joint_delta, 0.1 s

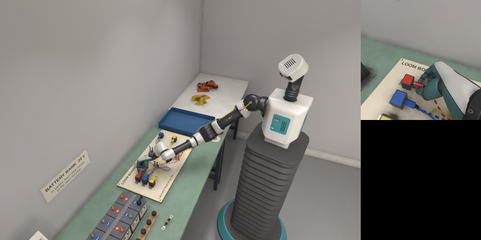R joints 29 37 43 10 -38 74, 524 -661 47, 47 10 -88, 21 -98 0, 2, tips 15 36 124, 16 60 125, 7 45 63, -11 43 56, -22 42 51. Torso joints 446. Base. Camera 1191 150 1200, -65 -48 -58, -59 81 -1

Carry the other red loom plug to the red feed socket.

R499499501498505499498t504514495i502486495m500500500r500500500l500500500 B500500500
